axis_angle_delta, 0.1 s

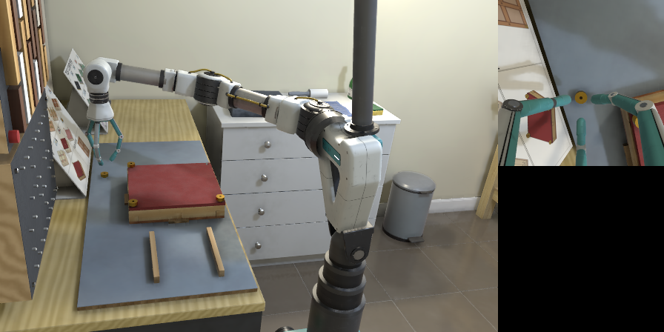R 695 -485 79, -1 0 -100, -70 71 0, 37, tips 0 -25 199, 22 12 199, -22 13 200. Base. Camera 617 1049 784, -24 -87 -43, -97 24 7

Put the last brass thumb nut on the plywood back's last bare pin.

position: 0.1 0.0 -1.8; rotation: -0.23 -0.94 0.24 0.2; gripper: 3.7; thumb: 0.0 0.0 0.0; index: 0.0 0.0 0.0; middle: 0.0 0.0 0.0
